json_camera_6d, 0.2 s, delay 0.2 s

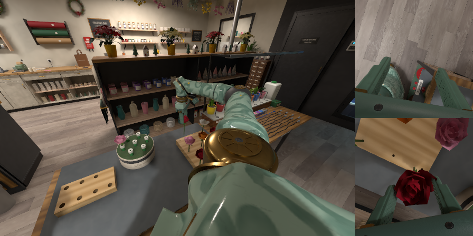R 41 6 729, 9 86 50, -39 49 -78, 54. L -398 342 -7, -29 90 33, -56 -44 70, 71. Base. Head -66 32. Camera 617, 0 -84 -54
{"right": {"position": [0.041, 0.006, 0.729], "rotation": [0.917, 0.120, -0.381, -0.389, 0.492, -0.779], "gripper": 0.054}, "left": {"position": [-0.398, 0.342, -0.007], "rotation": [-0.775, -0.018, -0.632, -0.560, -0.442, 0.700], "gripper": 0.071}, "base": [0.000, 0.000, 0.000], "head": [-1.144, 0.566]}

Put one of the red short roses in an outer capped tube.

{"right": {"position": [-0.051, 0.017, 0.677], "rotation": [0.756, 0.256, -0.602, -0.650, 0.403, -0.644], "gripper": 0.050}, "left": {"position": [-0.398, 0.342, -0.007], "rotation": [-0.776, -0.017, -0.630, -0.559, -0.442, 0.701], "gripper": 0.071}, "base": [0.000, 0.000, 0.000], "head": [-1.142, 0.566]}
